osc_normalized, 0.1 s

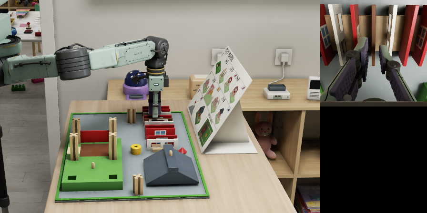R 738 117 75, 0 0 -100, 21 -98 0, 17. Base. Camera 971 -1671 815, -11 92 -37, 99 13 2

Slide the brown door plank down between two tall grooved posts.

[0.001, 0.000, -0.046, 0.000, 0.000, 0.000, 0.72, 0.000, 0.000, 0.000]
